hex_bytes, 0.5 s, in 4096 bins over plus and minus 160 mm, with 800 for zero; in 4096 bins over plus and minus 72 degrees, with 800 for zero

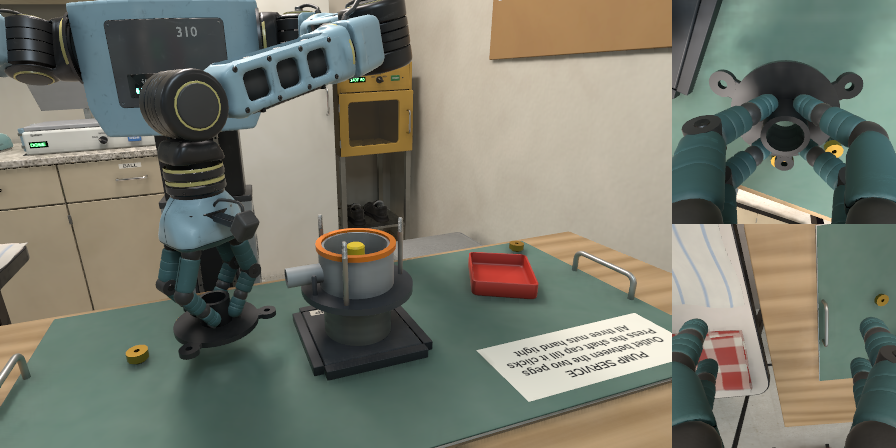R -460 79 423, 0 100 0, 99 0 17, 112, tips 19 -66 131, 19 66 131, -19 66 131, -19 -66 131. L -148 243 435, 0 100 0, -69 0 -73, 11, tips 19 14 130, 19 -12 131, -19 -13 131, -19 15 131. Base. Camera 322, -1 33 94, 100 4 0

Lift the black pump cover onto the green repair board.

8008008008008008000008008008008008008008008008008008008007F88199B2800800800FFF800800800800800800800800800800800800800800800
